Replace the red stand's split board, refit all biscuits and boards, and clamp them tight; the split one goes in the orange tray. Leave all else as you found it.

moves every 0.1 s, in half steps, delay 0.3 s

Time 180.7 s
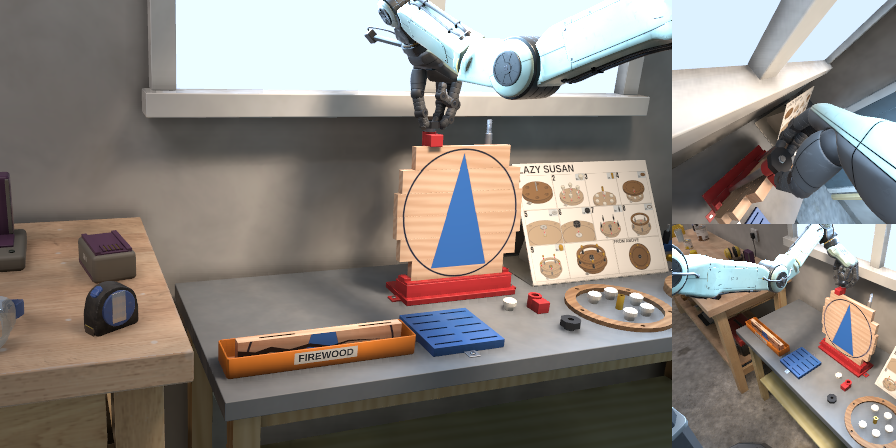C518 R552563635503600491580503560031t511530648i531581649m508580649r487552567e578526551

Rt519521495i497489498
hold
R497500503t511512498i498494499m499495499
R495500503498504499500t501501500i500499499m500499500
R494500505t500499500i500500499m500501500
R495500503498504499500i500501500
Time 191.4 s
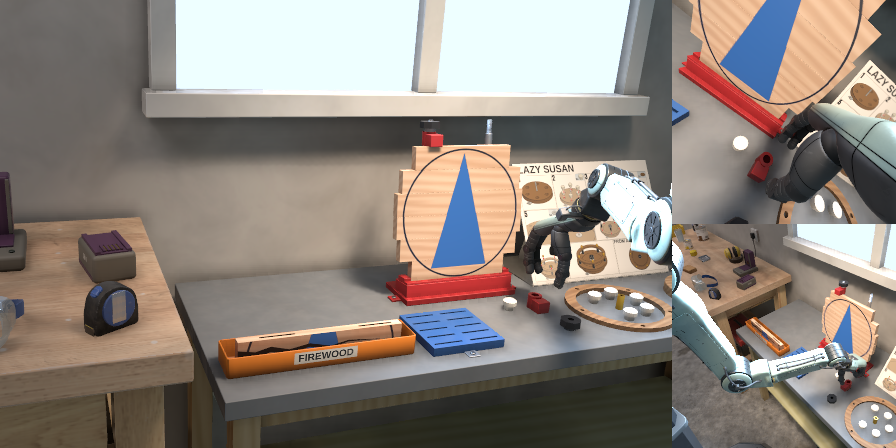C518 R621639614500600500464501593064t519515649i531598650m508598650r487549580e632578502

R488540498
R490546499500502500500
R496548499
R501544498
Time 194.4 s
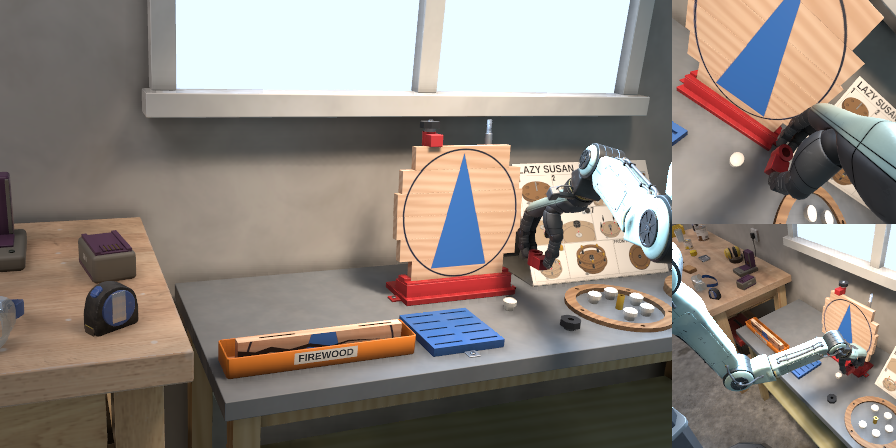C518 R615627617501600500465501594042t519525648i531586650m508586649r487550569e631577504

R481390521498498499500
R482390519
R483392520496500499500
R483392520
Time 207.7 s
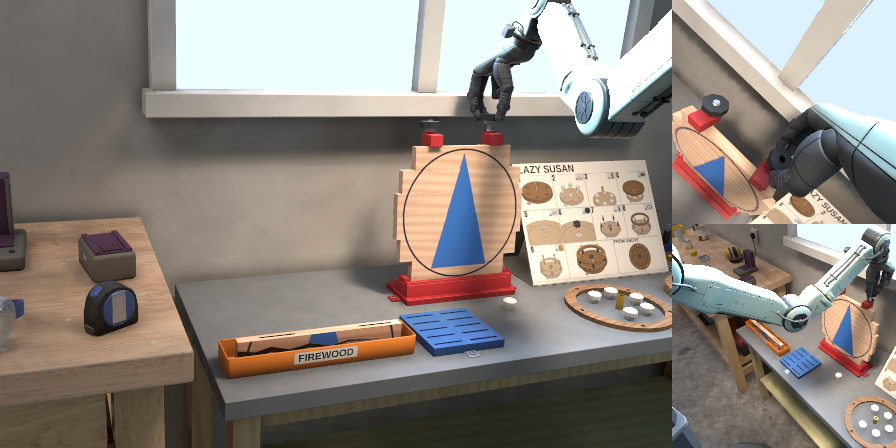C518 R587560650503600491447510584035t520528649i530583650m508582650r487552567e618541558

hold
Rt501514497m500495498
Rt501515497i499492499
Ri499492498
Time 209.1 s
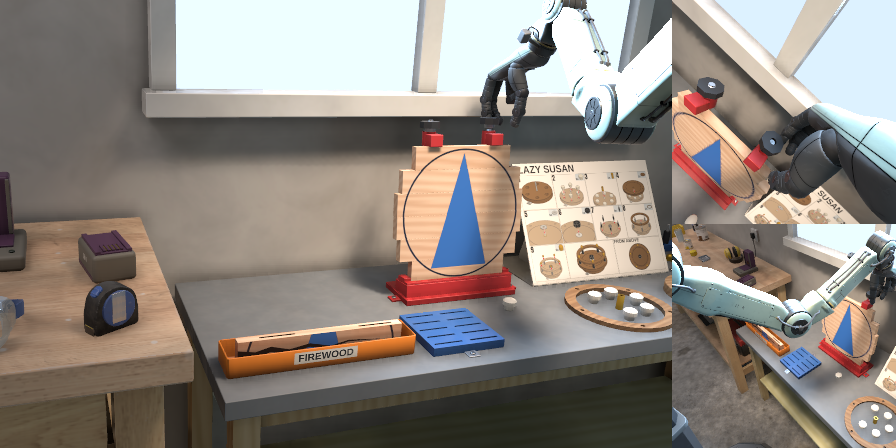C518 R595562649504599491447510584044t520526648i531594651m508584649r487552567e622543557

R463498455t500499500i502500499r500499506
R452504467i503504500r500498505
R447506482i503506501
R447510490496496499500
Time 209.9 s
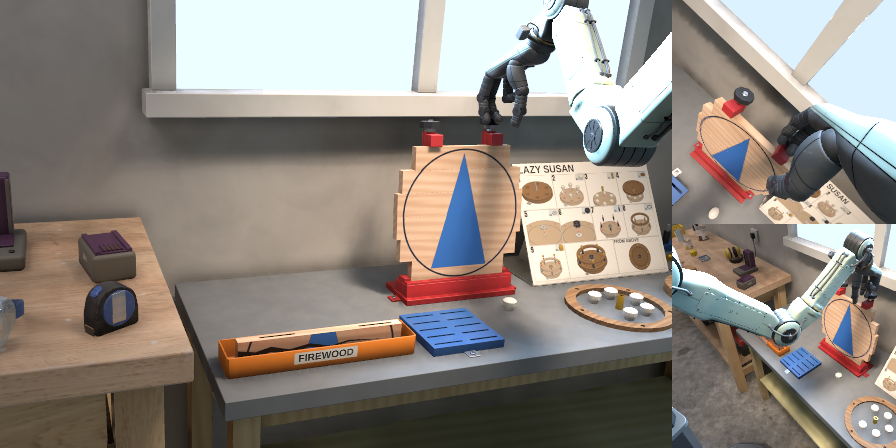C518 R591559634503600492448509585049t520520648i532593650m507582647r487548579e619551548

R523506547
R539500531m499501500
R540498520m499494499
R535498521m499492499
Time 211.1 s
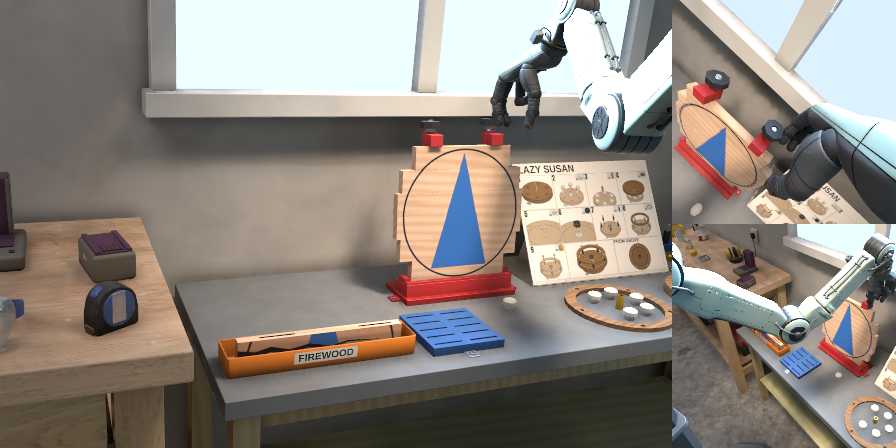C518 R601562645504599491448510585056t520519648i529595650m508593650r487548579e624547554

R450506479i502505501
R445510488i501505501
R444514506m502511502
R450518529i500503500m502515503
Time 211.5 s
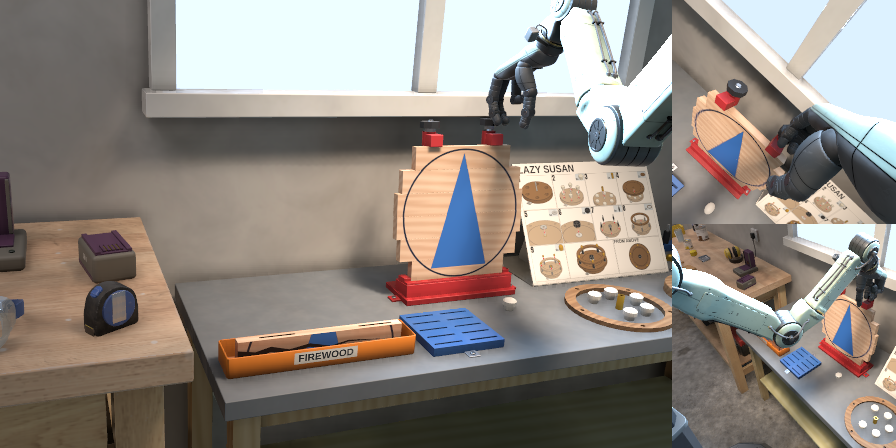C518 R595560635503600492448509585048t520519649i530588649m506585648r487548579e622551549

R472518544m502518504
R499516552m501518504
R524506545m500510501
R539500531m499502500
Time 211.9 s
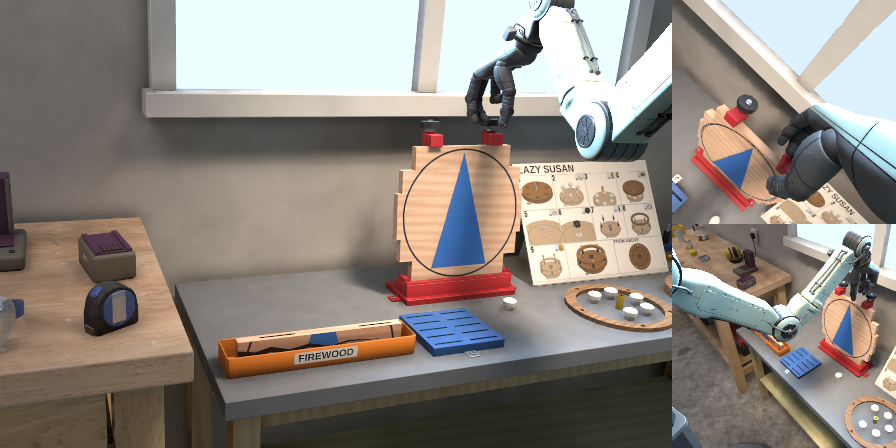C518 R583561637504600491447510584052t520520649i531592650m509589649r487548579e617550550

R539498522m499494499
R535498523m499492499
R540500514i498495500m499493499
R547500498i498493500
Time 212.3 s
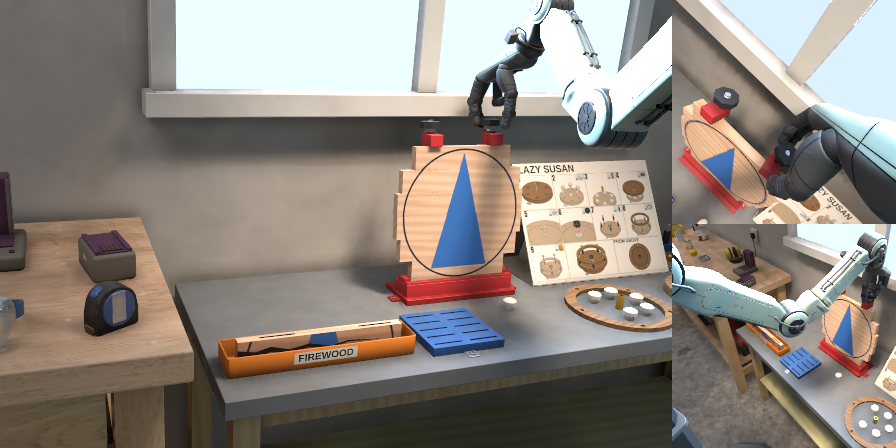C518 R588563645504599490447511584060t520519648i531594650m509602651r487548579e618545554

R543496475i498492500
R528496456i499490500
R503496449i500490499
R480496450i501492499
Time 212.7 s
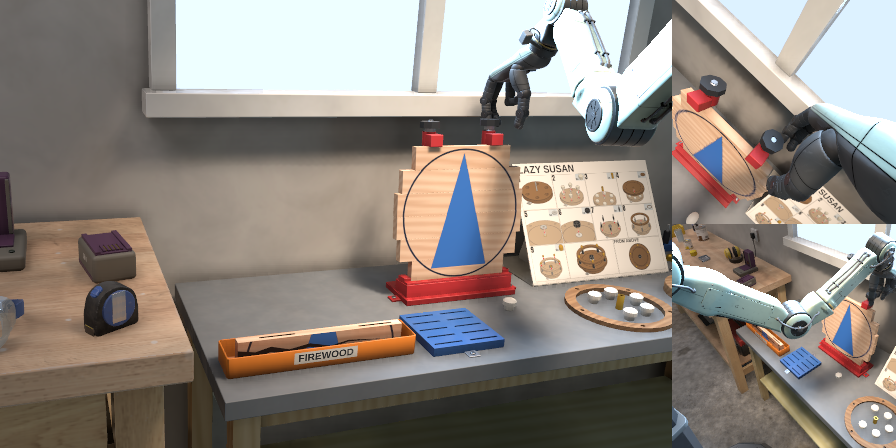C518 R597562648504599490447510584057t520519648i530598650m508593650r487548579e622544556

R461500457
R454502467i503503501
R450506479i503505501
R445510488i501505501m502506502
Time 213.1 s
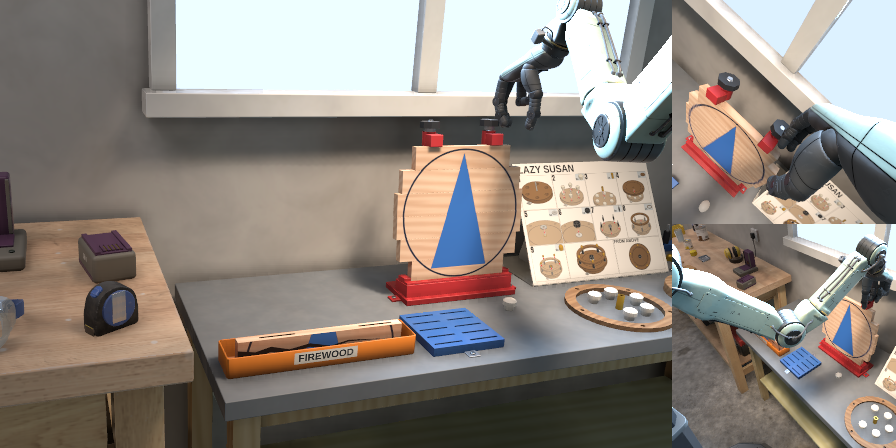C518 R600561639503600491448509585051t520519648i528585649m508593650r487548579e624550551

R446514507i500504500m502512503
R451516529m502515504
R472518544m501518505
R496518553m500519504
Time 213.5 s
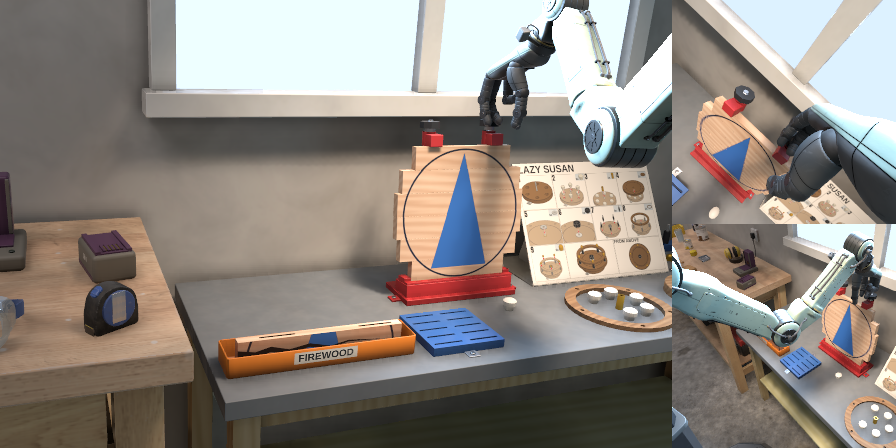C518 R589560634503600492448509585048t520519649i531590650m508582647r487548579e619552548

R521508546m499510501
R539500531m499502500
R528498513m499494499
Ri499499500m499492499
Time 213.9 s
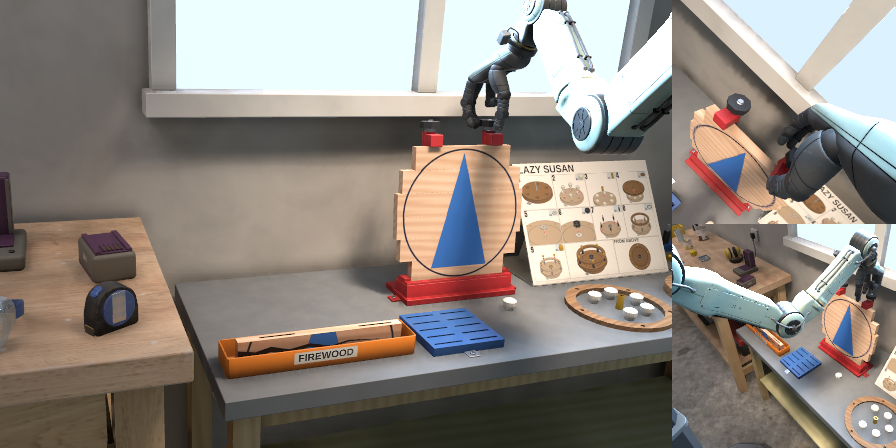C518 R583563642504599490446511584057t520520649i531592650m510599651r487548579e616547552

Ri498496500m500493499
Ri498495500m500494499
Rm500495499
R513498504i499495499m500495499
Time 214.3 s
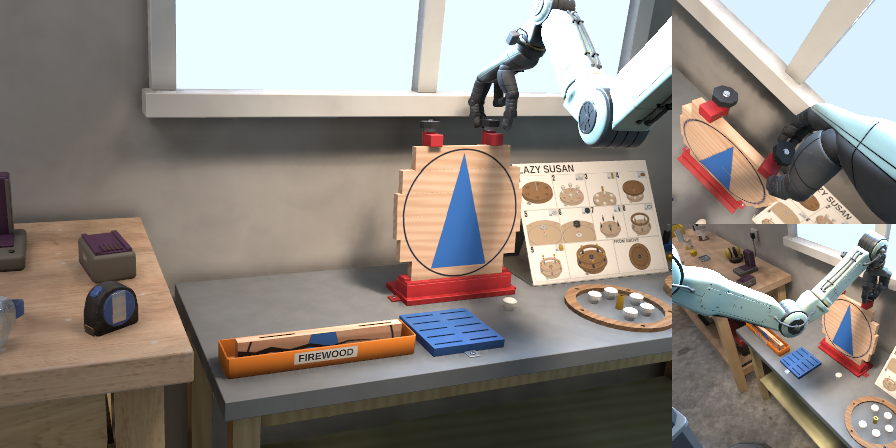C518 R589563646504599490447511584058t520519648i532596650m508597651r487548579e619545555

R529498515m500495499
R543498511i499493499m500495499
R549498498m499500500
R541496475i499490499m500502500
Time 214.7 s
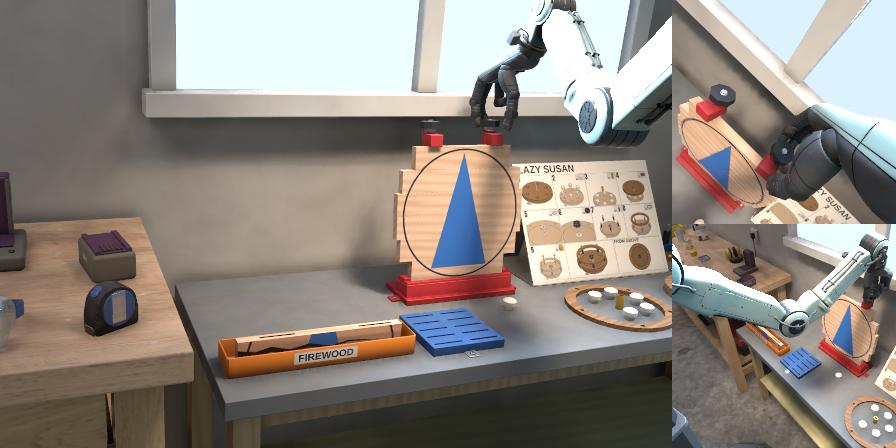C518 R590563647504599490446510584056t520519648i531596650m508593650r487548579e619544555

R526494456
R503494449i500491499
R482496451i501494500
R465500458i502499501
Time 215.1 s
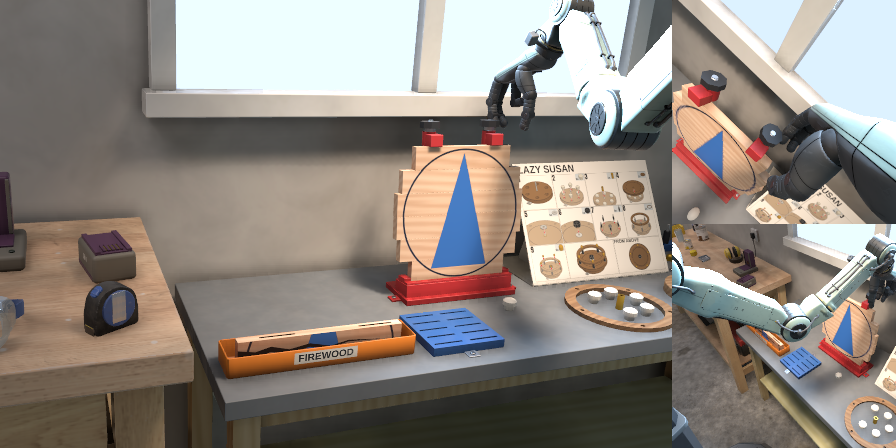C518 R600563646504599490447510585054t520519648i529594650m508592649r487548579e624545555

R455504468i502503501
R452506479i502506501
R448508486i501506500m502506502
R445512502i500505500m502511503
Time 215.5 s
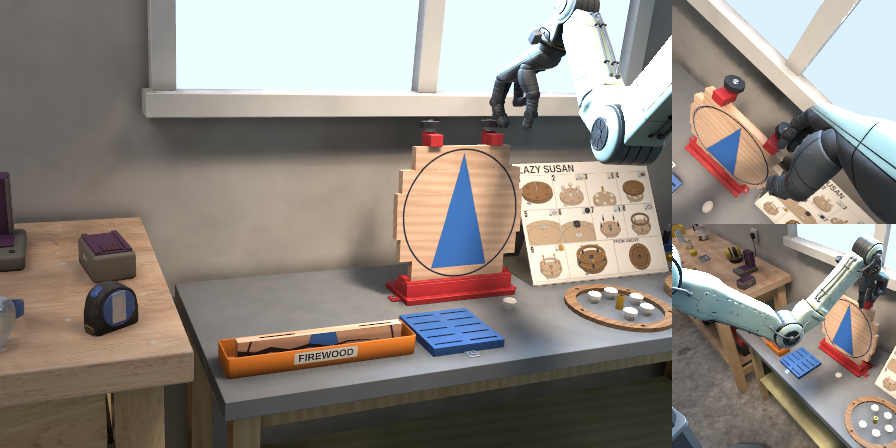C518 R598561637504600491448509585049t520519649i529584649m508592649r487548579e623551550

R447516524m502514504
R467518540m501517505
R493518550m500519505
R517508547m499511502
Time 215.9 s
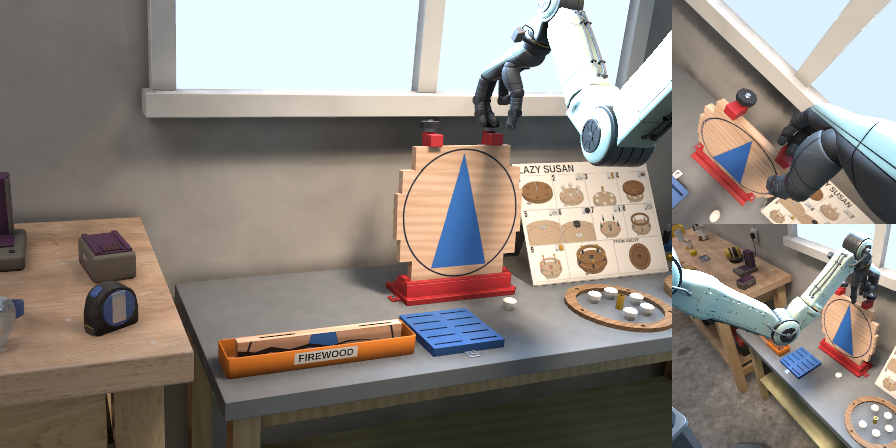C518 R588560634503600492448509585048t520519649i531591650m508582647r487548579e618551548

R536500534
R537498524m499495499
R533500523m500491498
R539500516i499496500m500492498
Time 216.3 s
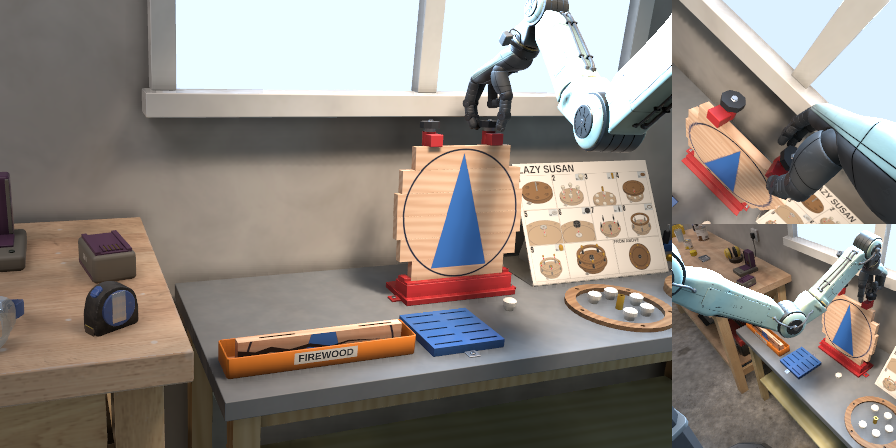C518 R586563645504599490447511584059t520519648i531592650m509602652r487548579e617546553

R547500504i498494500
R540498498i498493500
R525498501i499491500
R494500506
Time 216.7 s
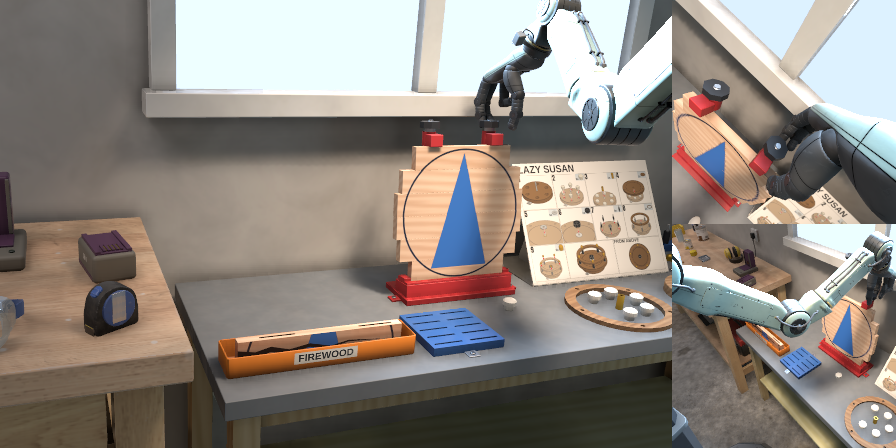C518 R594563649504599490447510584057t520519648i532598650m508594650r487548579e621543556

R461502511i501500500
R446504507i501503500
R441502495500498500500i501504500
R457500489499476502500
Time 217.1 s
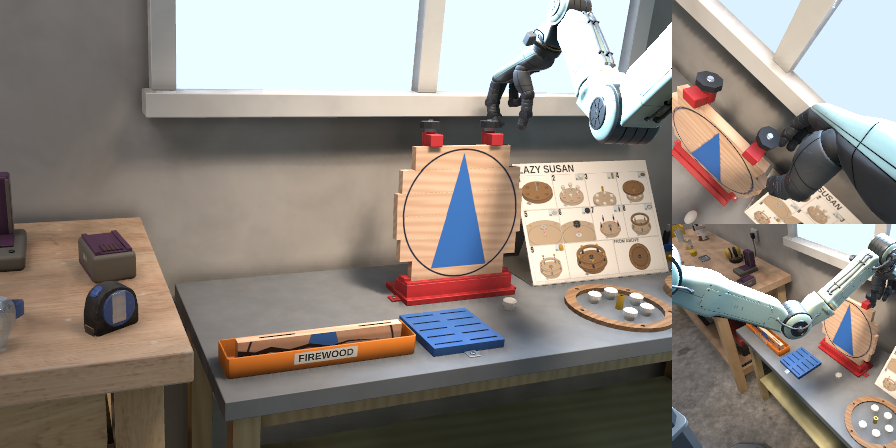C518 R597563650504599490447510584053t520519648i530589650m508593650r487548579e623543557

R483498493498444506500
R500498500498432508500
R505500504500458506500
R504500501499486504500
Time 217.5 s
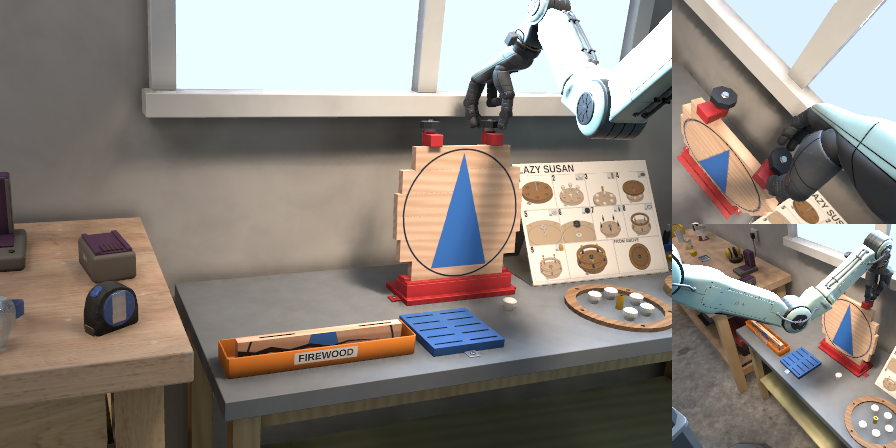C518 R587564649504599490441511580054t520519649i531593650m508593650r487548579e619541557

hold
hold
hold
hold
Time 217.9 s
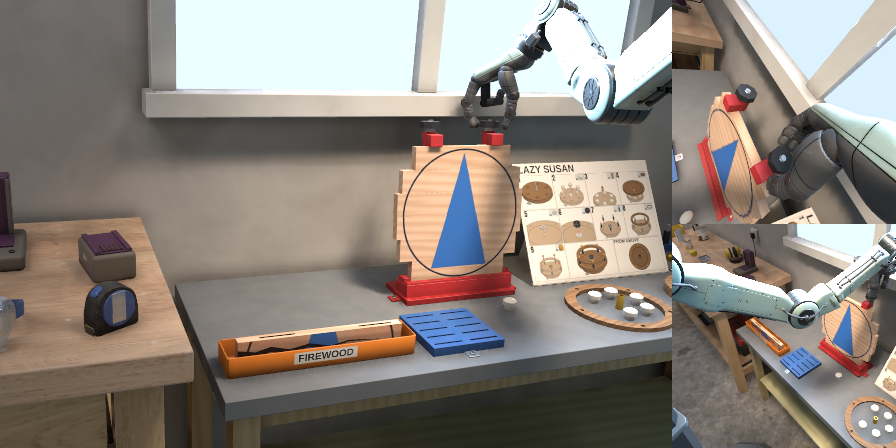C518 R587564649504599490418509556054t520519649i531593650m508593650r487548579e621536562

R503502503
hold
hold
hold
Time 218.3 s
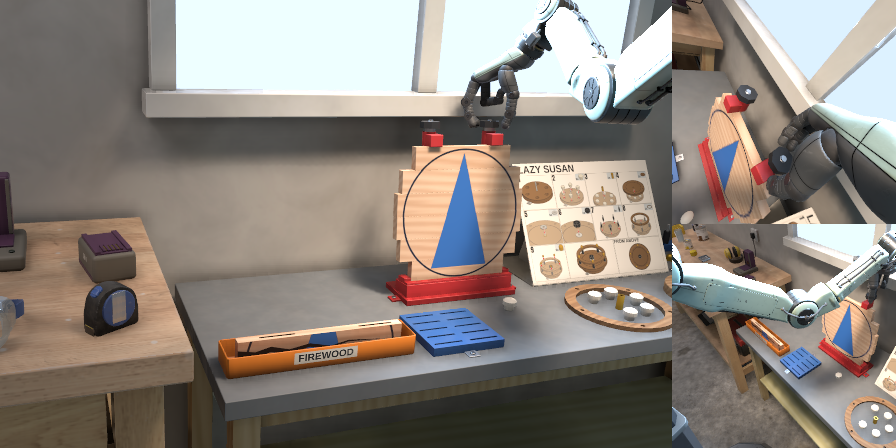C518 R587564649504599490418509557054t520519649i531593650m508593650r487548579e622535562

hold
R499500502500496500500i500499500
R499500502499474502500t500504500i500496500m500496500
R500500500499450504500t500507500i500493500m500493500
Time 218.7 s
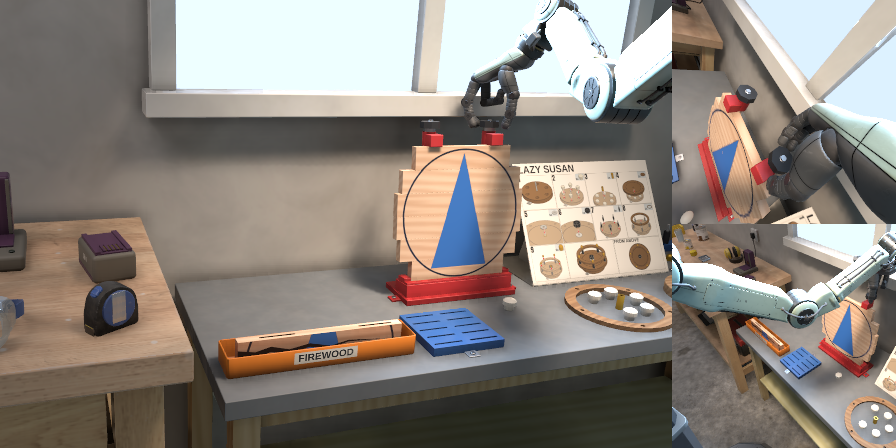C518 R587564649504599490418509557054t520519649i531593650m508593650r487548579e622535562

R500498500498448506500t500510500i500490500m500490500
R500498500499472504500t500511500i500489500m500490500
R498498499i500495500m500495500
R498498499500500500500t499500500i500497499m500499500
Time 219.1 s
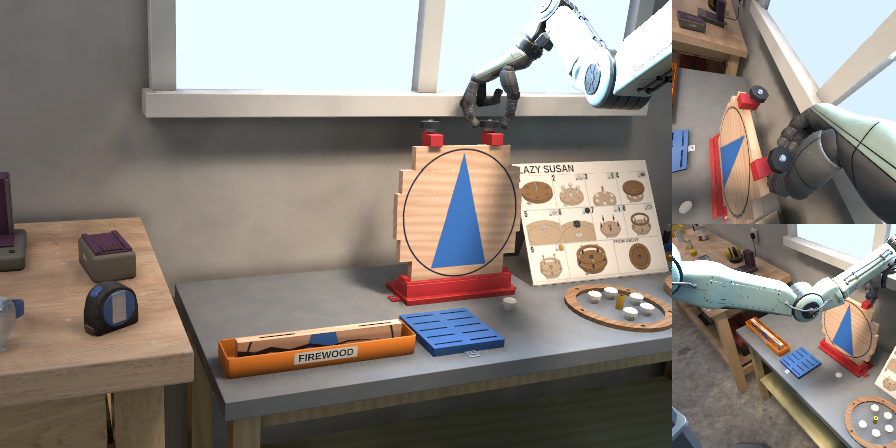C518 R587564649504599490408508539047t520523649i531589650m508589650r487548579e623530566

Rt500508498i499494498m500497498r500500499
Rt502517495i499490497m499493497r500500496
Rt502522494i498488497m499491496
Rm500492497r500500496
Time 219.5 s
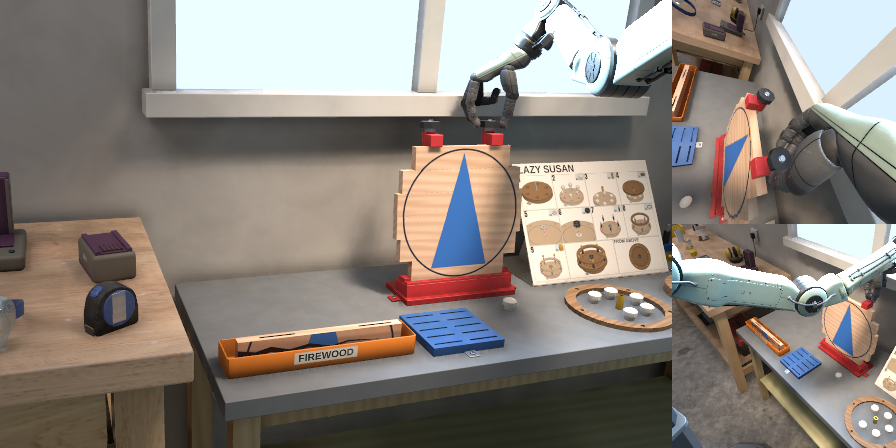C518 R587563650504599490404507527037t519527649i531584650m508583650r487548579e623525569

Rt502521495i498487497m500492498r500500497
R497496497r500500497
Rr500501497
R497496497
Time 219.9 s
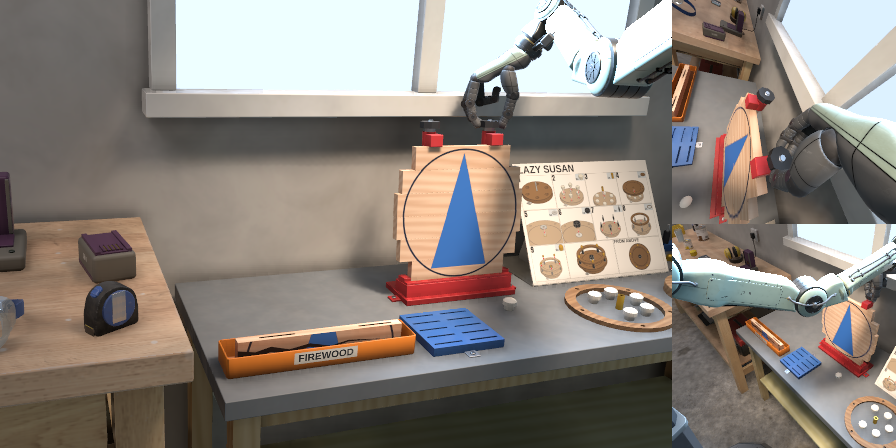C518 R587564650504599490404507527034t520529648i531583650m508580649r487548575e623525568

Rt503522494r500501497
hold
Rr500501497
R497496497500508500500
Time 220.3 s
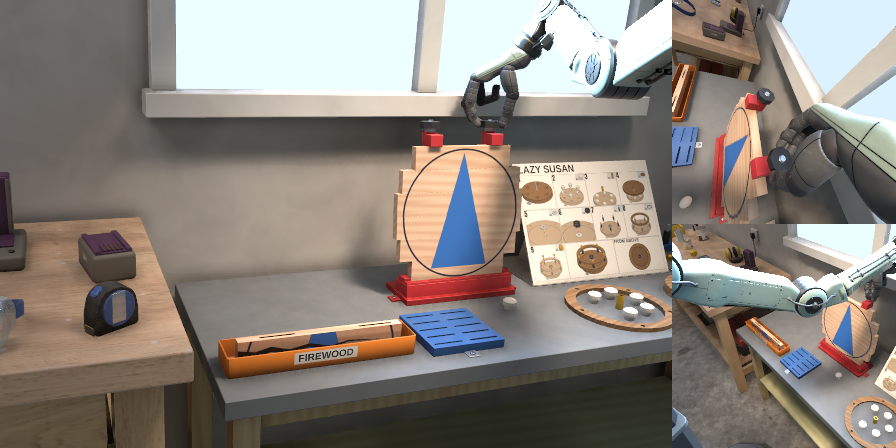C518 R587564649504599490404507528033t519529649i531582650m508580649r487549571e623525568

R497496497501530496500
R497496497502550494500r500502499
R497496497504562495500
R496496499504570493500
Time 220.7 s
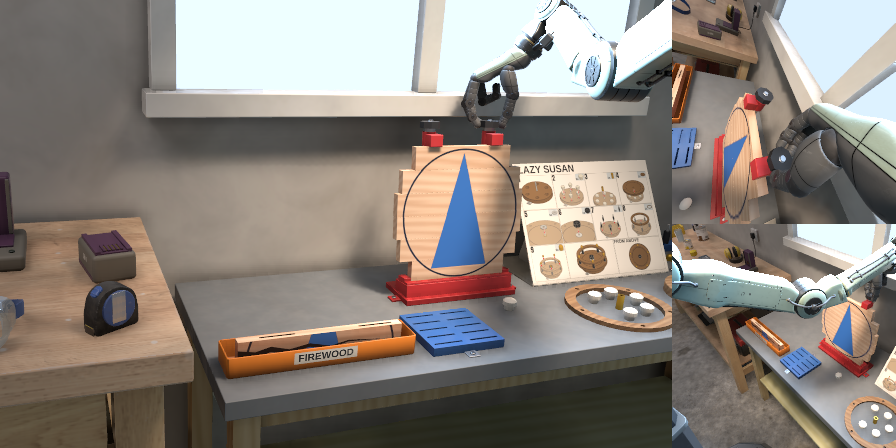C518 R587564649504599490405507530033t518529648i531582650m508580649r487550568e623526568

R496496499502572492500
R496496499502572492500
R496496499504574493500t507522494
R494496498505574491500
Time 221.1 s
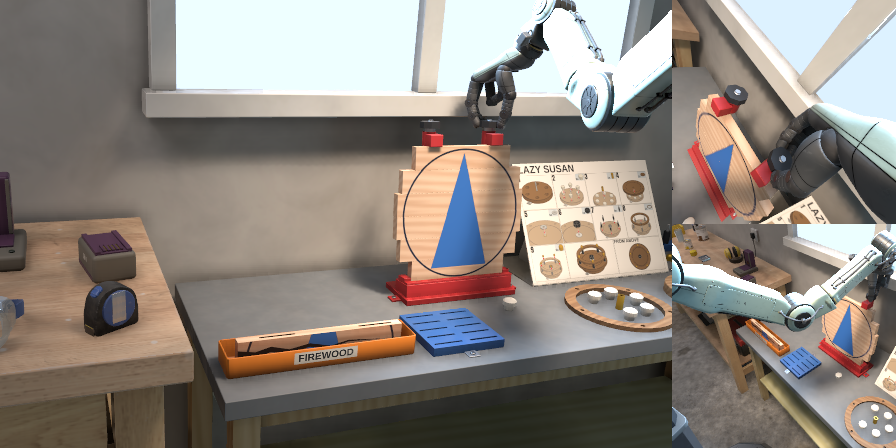C518 R587564649504599490428509568033t517529648i531582650m508580649r487552567e620539560

R494496498503572490500
R494496500502572492500
R494496500502574492500
R496496501503574490500
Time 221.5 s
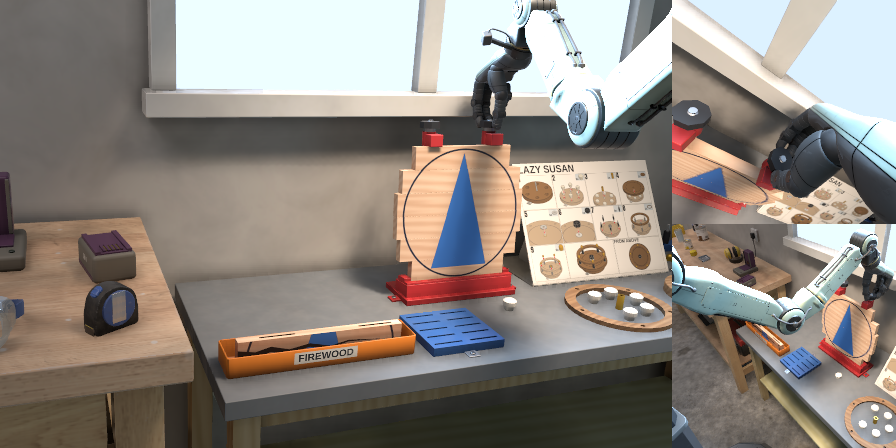C518 R587564649504599490482510598033t517529648i531582650m508580649r487552567e614545553

R496496501503574490500t509522494
R496496501505574491500
R496496501504574493500t511522495
R496496501502572492500
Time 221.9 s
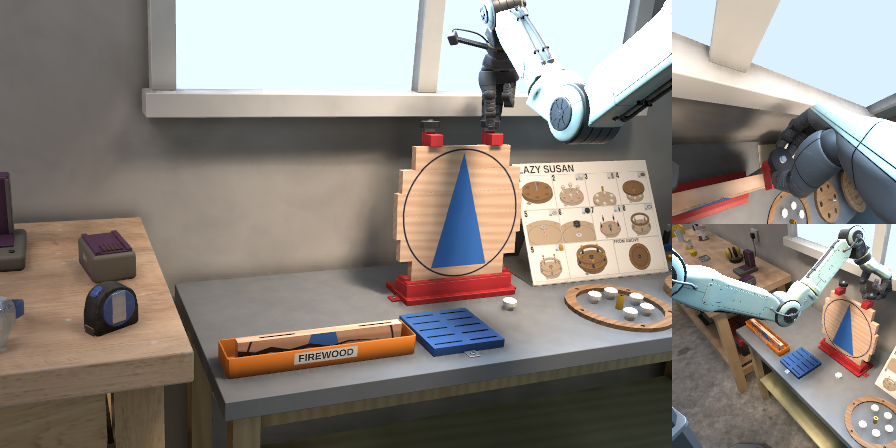C518 R587564649504599490536508593033t515529648i531581650m508581649r487552567e605543553

R496496501502548494500t513521495m500491497
R495496503501520496500
Rt515521495
hold
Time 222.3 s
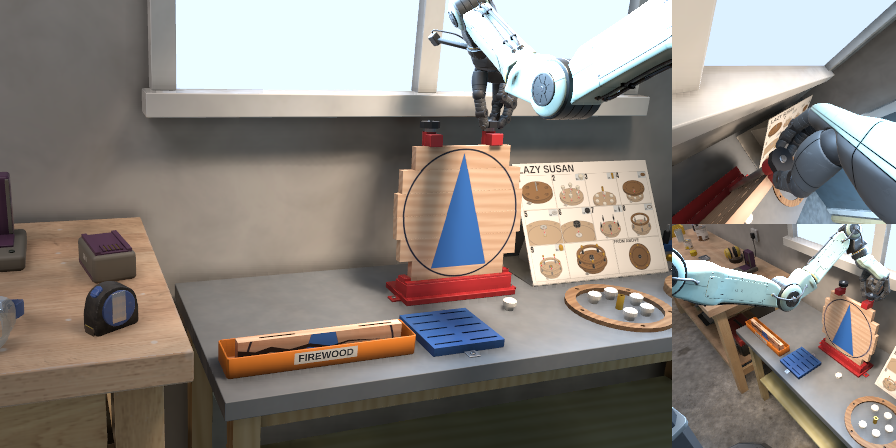C518 R587564649503599490575504566032t514530648i531581650m508581649r487552567e597534557

R498500499500500500500
Rt516521495
R498500501
hold
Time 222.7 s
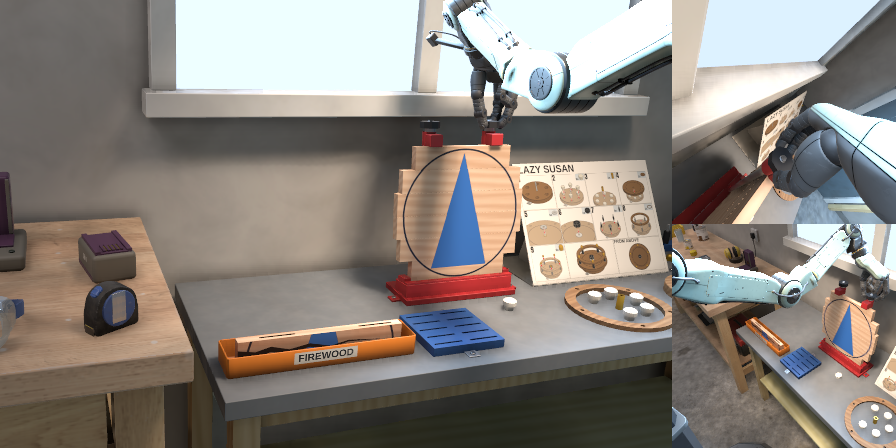C518 R587564649504599490580502560032t514530648i531581650m508581650r487552567e596532558

Rt513521495m499491497
R497500503t507510499i499494499m500496499
R494498505500504500500t499500500i500499500m501500500
R494496505i500501500m500501500
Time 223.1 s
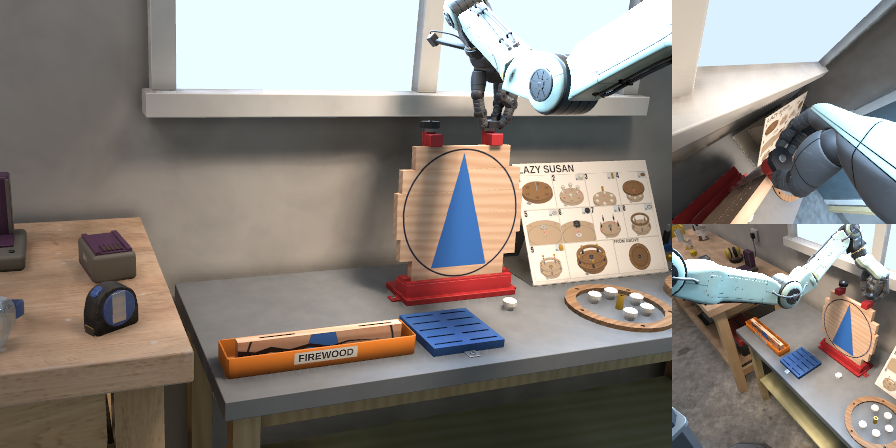C518 R587564649504599490579502561032t516530648i531582650m508581650r487552567e596532557

Rt501500500m500501500
R498498501499484502500t502500500i500501500
R498498499499454504500t502499500i500502500m500501500
R500500500498434508500t501495499i500505499m500504499r500499501
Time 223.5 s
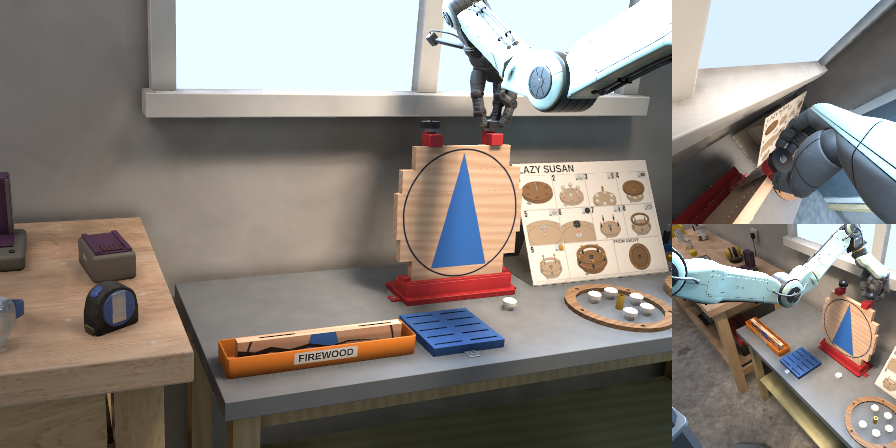C518 R587563649504599490580503560035t514528648i532583650m508583650r487552567e596531558

R500500500498424508500t503491500i499509500m500509499r500498506
R500500500498418508500i499508500m500509499r500496508
R500500500497416510500t503496501i499504500m500505500r500497508
R502500501497418510500i500501500r500499506
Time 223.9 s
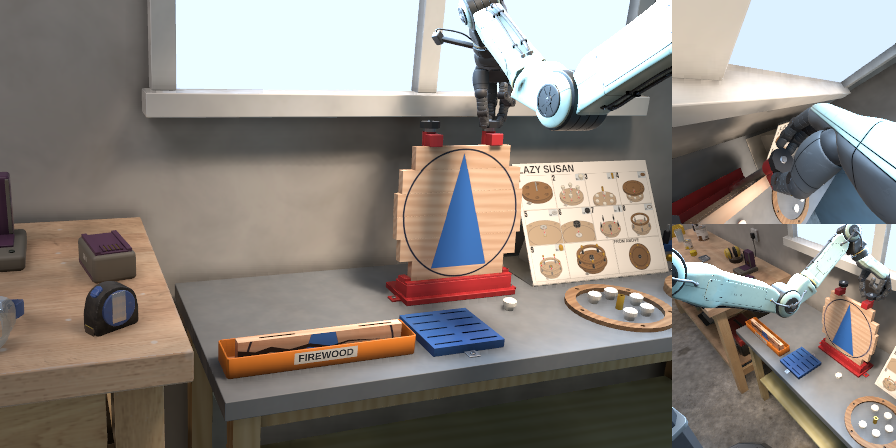C518 R586563649504599490559506581040t516527648i532586650m508586650r487552567e600538555

R504500499495418509500m500499500r500500504
R502500501495420509500
R502500501498446508500r500500502
R502500501498480506500r500500501
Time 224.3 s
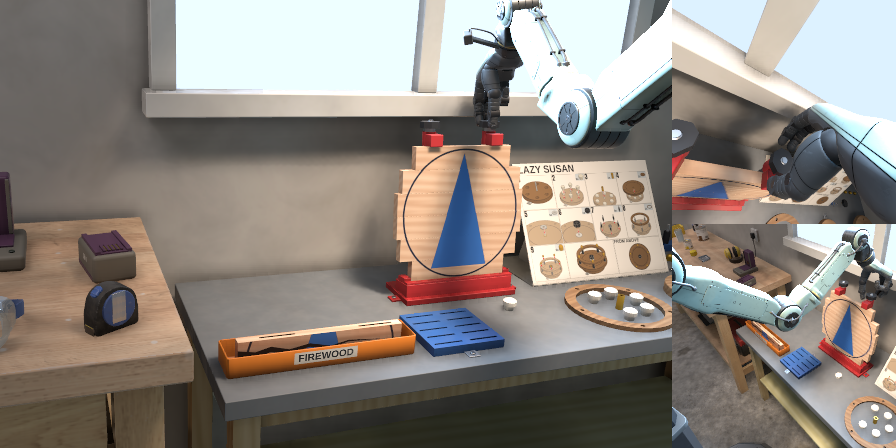C518 R586563649505599491499509600055t519519649i531593650m508594650r487548577e609545552

hold
R499500498500500500500
hold
R500500500500502500500t500501500i500499500
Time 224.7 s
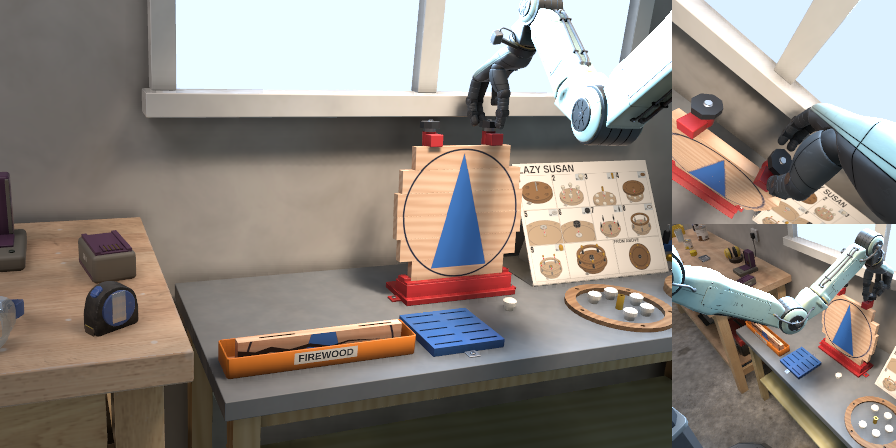C518 R587563649504599491459510591055t519519649i531593650m508593649r487548580e616544555

R502502501501520498500t500505500i500495500m500496500
R500502500501540496500t500508500i500492500m500492500
R498502499501534496500t500511500i500490500m500490501
R498500499501514498500t500511500m500490500
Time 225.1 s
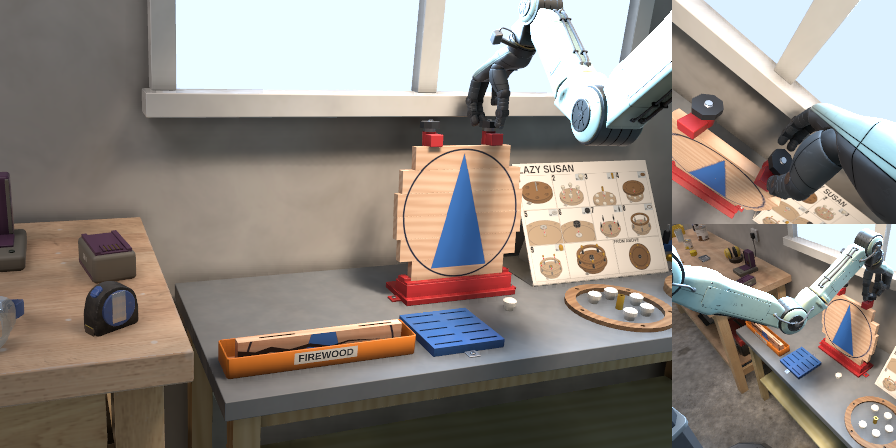C518 R587563649504599491461510592054t519520649i531592650m508593649r487548580e616544555

Rt500499500i500494500m500495500
R502502501t501503499i500498500m500498499
Rt502512497i499495499m500494498r500500498
Rt502521495i499492498m500491497r500500496
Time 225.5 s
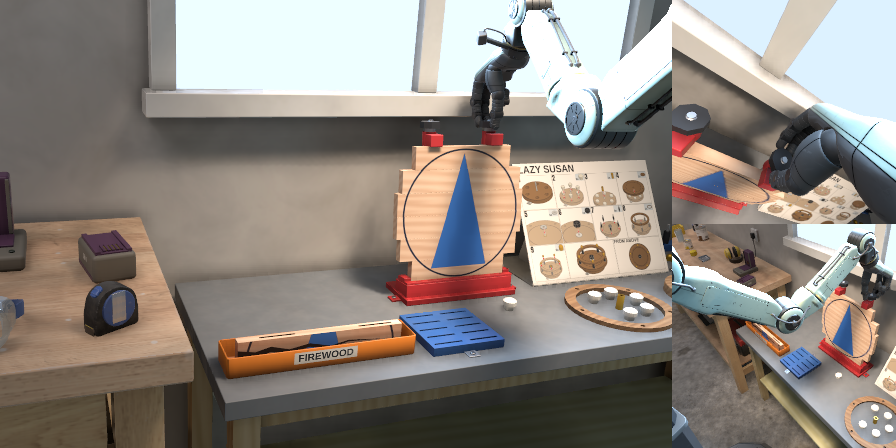C518 R586563649504599491479510597037t518528649i531583650m508584650r487548580e613545553

R501500498500502500500t502523494i499491497m499490496
R502500501501526498500t502523494i499489497m499488496r500500496
R502500501502556494500r500500497
R500500500502572492500r500500497
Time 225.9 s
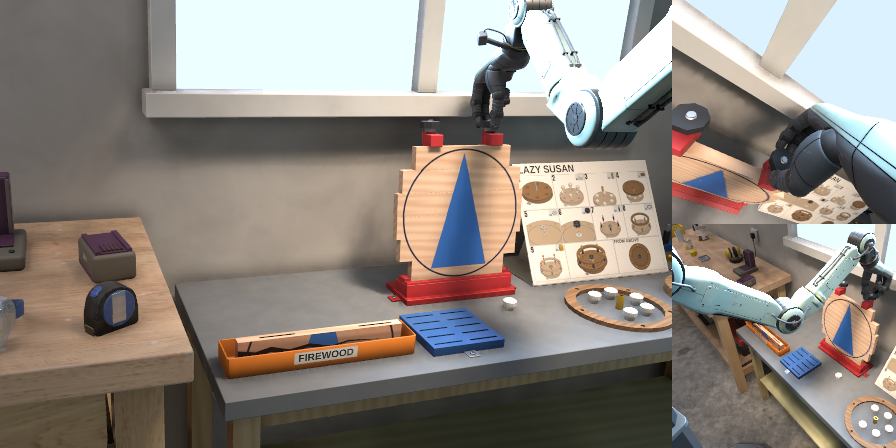C518 R587564649504599491479510597034t519529649i531581650m508583650r487548577e613545553

R500500500502574492500t507522494r500501497
R500498500502558492500t510522495r500501497
R498498501502538494500
R498498501501528496500t514522495i497490497r500501497
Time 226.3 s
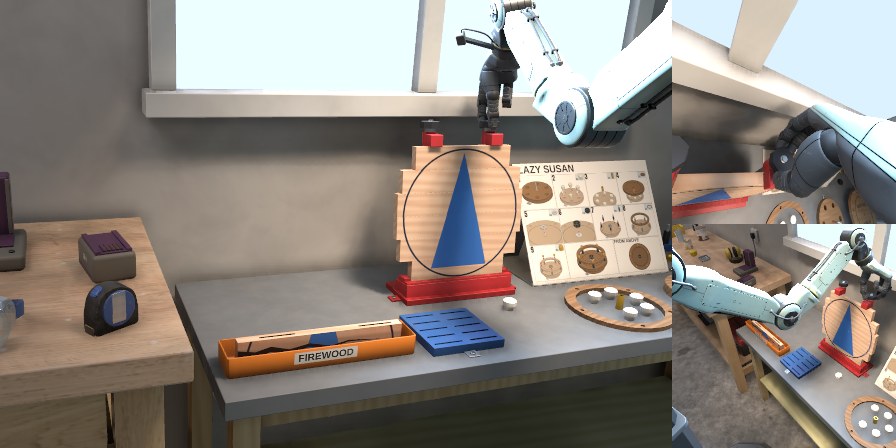C518 R587564649504599490514509599032t513530648i532581650m508582650r487548573e608545552

R498498501501526496500
R498498501501526496500
R498498501501528496500t515522495i497489497m500491497r500502499
R498498501501542496500
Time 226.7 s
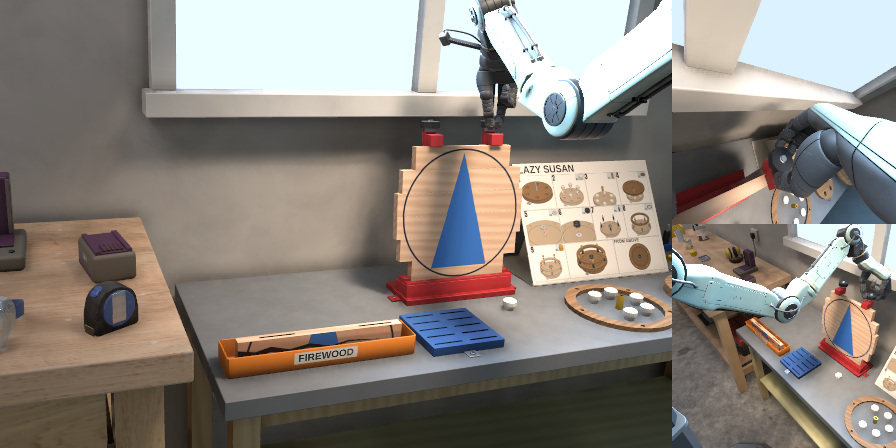C518 R587564649504599490548507587032t512530648i532580650m508581649r487550569e602542553

R498498501502560494500t516523495
R496498501502548494500
R495498503501522496500t518523494
hold
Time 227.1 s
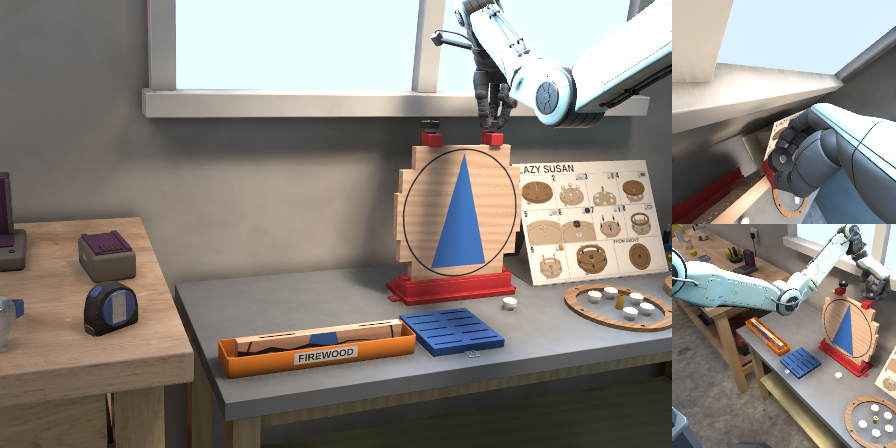C518 R587564649504599490570504571032t512530648i532581650m508581650r487552568e599537555

hold
R500500500500500500500
hold
hold
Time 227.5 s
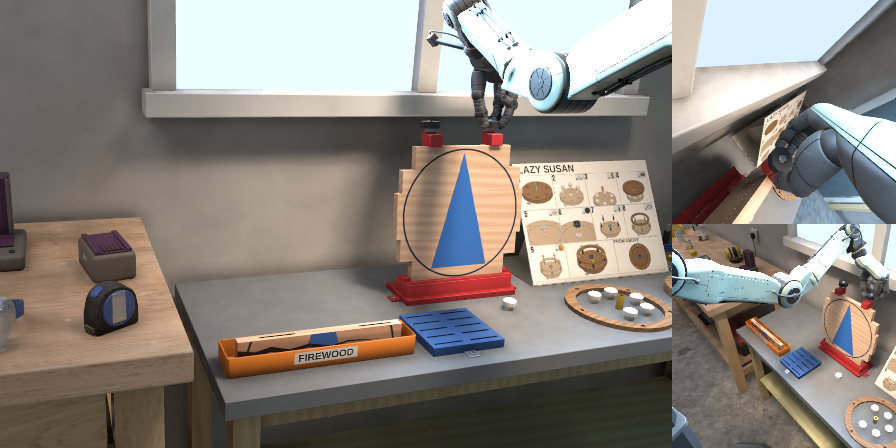C518 R587564649504599490580502560032t512530648i532581650m508581650r487552568e596532558

hold
R500500500500500500500i497487496m499490496
hold
hold
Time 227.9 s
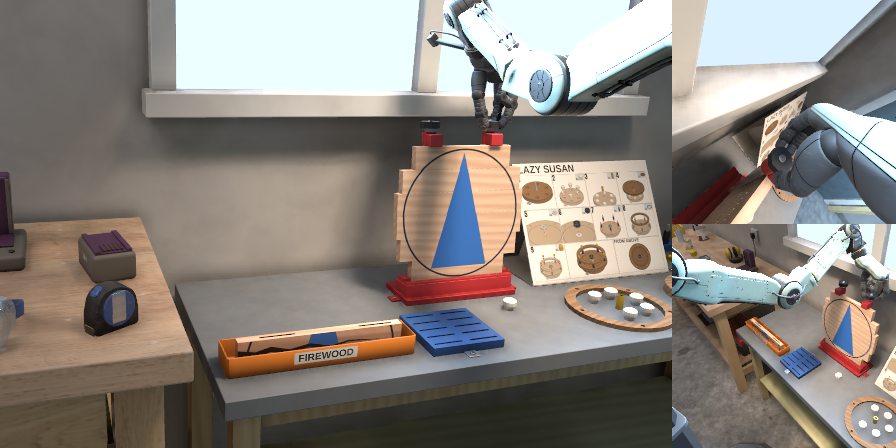C518 R587564649504599490579502561032t513530648i532581650m508581650r487552568e596533557

hold
R497500503500506500500t514518496i497489497m499493497
R495500503500508500500t506507499i499496499m500497499
Rt501500500i500501500m501500500
R497496503t501499500m500501500
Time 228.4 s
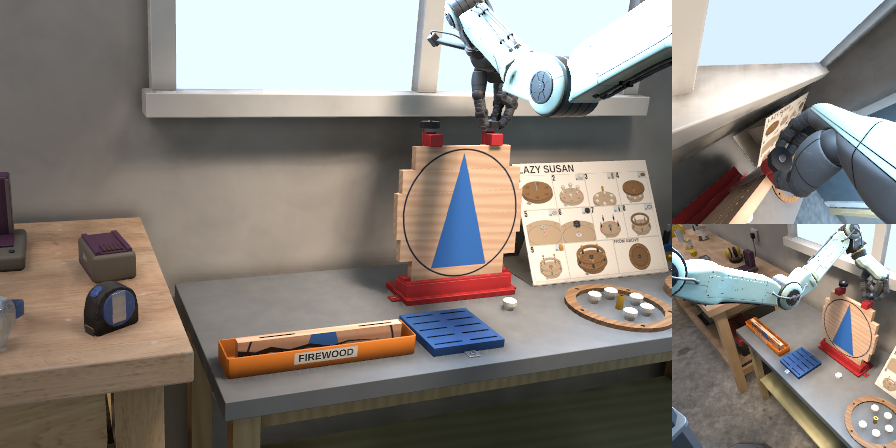C518 R587564648504599490578503562032t513530648i532581650m508581649r487552568e596533557

R496478505i500501500
R494458505t502500500i500501500m500501500
R497448495502494501500t502499500i500503500m500502500
R503452484502484499500t503495500i500506500m500506500r500498504
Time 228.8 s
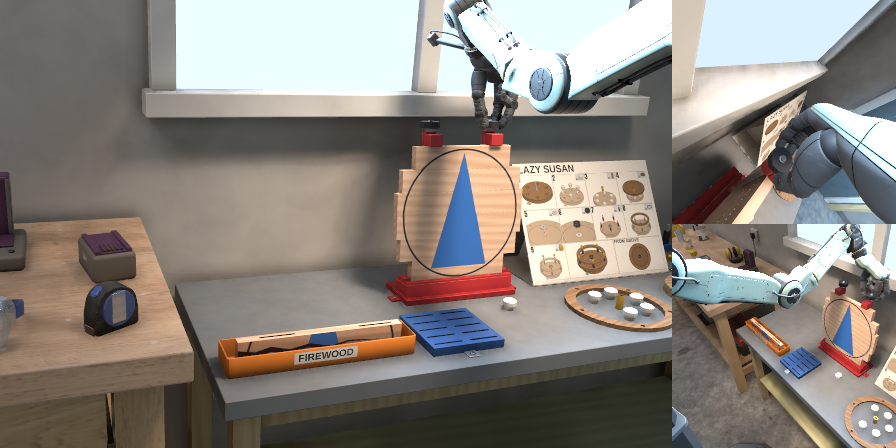C518 R587564649504599490580503560035t511529648i532582650m508582650r487552568e596532558

R506474473504476499500t504492500i499509500m500509500r500497507
R507498462506470502500t504490500i499510500m500511500r500497508
R507508456506466500500t503489500i499511500m500511500r500499507
R509508457506466500500t502491500i500508500m500508500r500500505
